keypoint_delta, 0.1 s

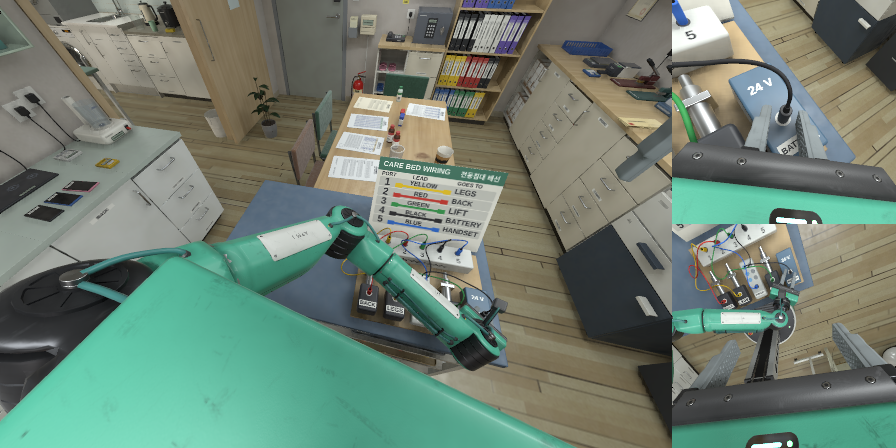R 379 156 175, 0 100 0, 91 0 -41, 110. L 415 666 185, 61 63 48, 61 1 -79, 30. Base. Head 24 52. Camera 744, 0 79 61, 100 0 0

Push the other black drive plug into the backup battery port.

R500500500 L500498500503500497498500504 B500500500 E499500
